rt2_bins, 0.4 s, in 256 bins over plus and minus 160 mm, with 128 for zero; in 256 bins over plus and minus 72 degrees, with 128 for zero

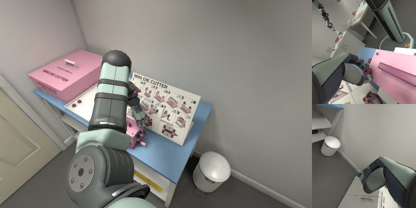R 393 -411 244, -1 0 -100, 94 35 -1, 0, tips 18 37 68, 15 38 104, 5 37 62, -9 34 56. L 295 496 125, 0 0 -100, 1 100 0, 20, tips 12 -23 104, 21 -55 105, 5 -56 105, -9 -36 47. Base. Head 54 46. Camera 101 66 754, 41 57 -72, 81 -58 0

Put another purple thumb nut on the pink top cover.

0 128 128 128 128 128 128 255 128 128 128 128 128 128 128 128 128 128 128 128 130 129 129 128 128 50 240 128 127 128 127 129 128 128 129 128 128 128 128 128 128 128 128 128
